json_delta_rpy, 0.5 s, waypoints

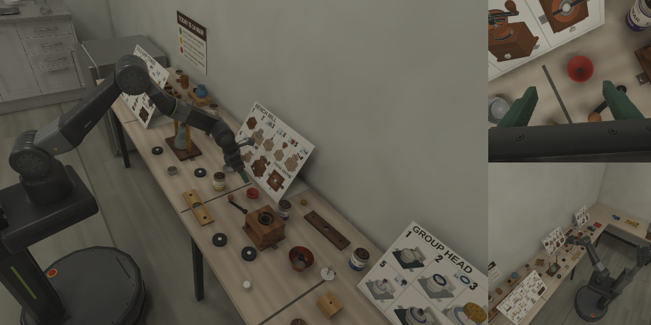R 697 -370 129, 37 -21 -90, -51 -86 0, 84. Base. Camera 3 -1037 982, 55 54 -64, 73 -68 7

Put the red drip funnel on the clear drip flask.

{"arm": {"position": {"x": 10.6, "y": -37.3, "z": -43.6}, "rotation": {"roll": -0.4, "pitch": -0.5, "yaw": -1.0}}, "base": {"forward": 0.0, "left": -0.2, "turn_left": 0.0}}
